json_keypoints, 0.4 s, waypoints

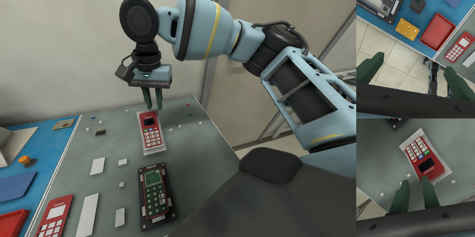R 509 -161 172, 0 0 -100, 67 74 0, 23. L 417 364 213, 0 0 -100, 0 -100 0, 110. Base. Head -35 43. Camera 215 -47 400, 60 -42 -68, -57 -82 0
{"right": {"points": [509.8, -161.7, 292.1, 494.9, -177.2, 172.1, 523.5, -145.5, 172.0]}, "left": {"points": [416.8, 364.4, 332.7, 416.8, 299.5, 212.7, 416.7, 429.5, 212.7]}, "base": [0.0, 0.0, 0.000], "head": [-0.609, 0.751]}

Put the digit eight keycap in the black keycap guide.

{"right": {"points": [580.7, -187.3, 285.8, 563.4, -200.0, 165.9, 597.2, -173.9, 165.8]}, "left": {"points": [416.8, 364.5, 333.1, 416.9, 299.5, 213.2, 416.8, 429.5, 213.1]}, "base": [-0.1, 0.3, 0.000]}
